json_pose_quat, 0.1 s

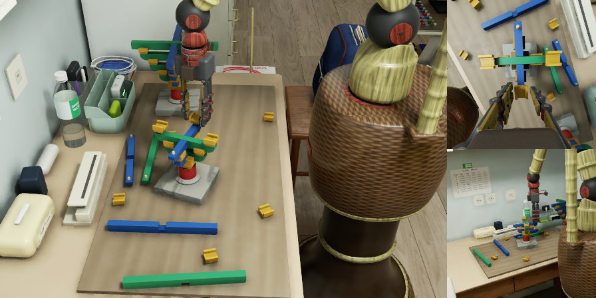R 524 26 202, 1 1 -100, 91 -40 0, 41. Camera 493 1158 955, -3 -79 -61, -100 4 0
{"arm": {"position": [0.524, 0.026, 0.202], "rotation": [0.002, -0.838, -0.546, -0.005], "gripper": 0.041}}

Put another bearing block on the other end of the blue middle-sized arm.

{"arm": {"position": [0.524, 0.026, 0.207], "rotation": [0.003, -0.838, -0.546, -0.005]}}
